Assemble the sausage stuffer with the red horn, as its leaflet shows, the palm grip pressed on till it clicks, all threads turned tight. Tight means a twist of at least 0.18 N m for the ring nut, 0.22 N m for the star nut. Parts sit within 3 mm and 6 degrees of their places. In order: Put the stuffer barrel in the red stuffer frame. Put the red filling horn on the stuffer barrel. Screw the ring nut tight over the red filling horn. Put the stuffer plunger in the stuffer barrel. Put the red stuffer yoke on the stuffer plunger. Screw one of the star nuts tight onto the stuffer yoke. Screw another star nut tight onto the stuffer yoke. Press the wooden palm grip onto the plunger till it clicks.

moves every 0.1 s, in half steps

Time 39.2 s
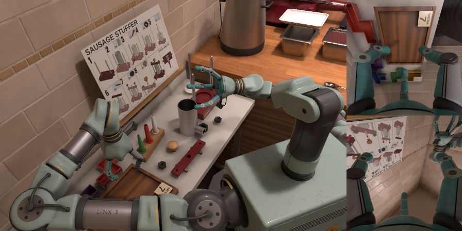C543 R504655451403481486523442422142t500421647i569540647m432540647e625685439 L440679383500600500600500491070t500543646i537479646m463479646e411634320

R507518522432502481500
R507520522434504483500
R507522520434506483500
R507524520433508485500
R508526518431508485500
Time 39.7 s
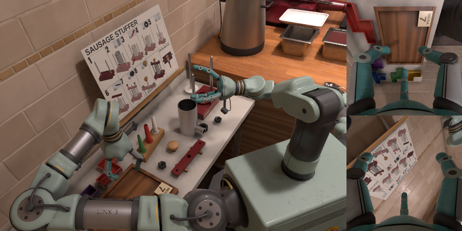C543 R504660456401488497512409459142t500421647i569540647m432540647e630676440 L440679383500600500600500491070t500543646i537479646m463479646e411634320

R509528516432510487500
R509530516431512489500
R507532515431514491500
R508534514433514492500
R508536512432516494500
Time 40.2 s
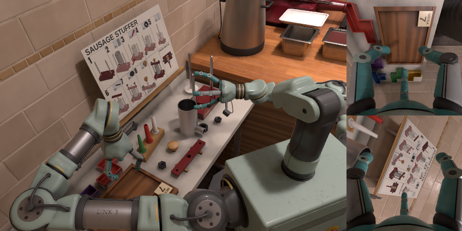C543 R506668460400497510504400509142t500421647i569540647m432540647e633670442 L440679383500600500600500491070t500543646i537479646m463479646e411634320

R511538511434518494500
R510538508433520496500
R510540508435520497500
R511542506434522499500
R511546506434524501500e497518497
